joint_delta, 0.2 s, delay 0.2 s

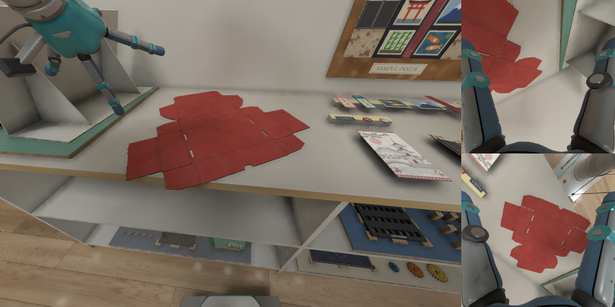R joints 88 36 -57 87 90 -105 -23, 486 -104 1091, 4 1 -100, 0 100 1, 126, tips 0 -102 102, 101 0 104, 0 100 104, -100 0 105. L joints 77 64 -81 126 39 -77 16, 507 236 986, 69 7 -72, -23 96 -13, 126, tips 0 101 103, 100 0 104, 0 -100 104, -100 0 104. Torso joints 463. Base. Head 0 42. Camera 160 0 1063, 74 0 -67, 0 -100 0

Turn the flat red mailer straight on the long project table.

R462512471499414593462500t500514511i491500507m500493505r507500505 L480485484474468520505500t500489509i493500505m500507505r507500505 T503 B500500500
